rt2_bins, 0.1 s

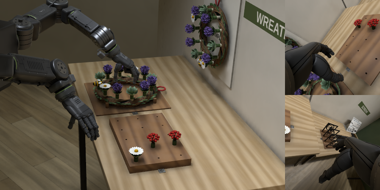R 499 -33 207, -1 0 -100, 100 -7 0, 81, tips 13 -10 103, 18 89 104, 3 90 105, -11 90 102, -24 88 86. L 396 447 166, 0 0 -100, -93 -37 0, 61, tips 13 -2 105, 20 -76 105, 5 -76 105, -9 -34 55, -18 -33 50. Base. Camera 1197 -1110 957, -38 82 -44, 90 43 3

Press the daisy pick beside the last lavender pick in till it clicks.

1 128 128 128 128 128 128 0 128 128 128 128 128 128 128 128 128 128 128 128 128 128 128 128 128 128 128 128 128 64 128 128 128 128 128 128 128 128 128 128 128 128 128 128 128 128 128 128
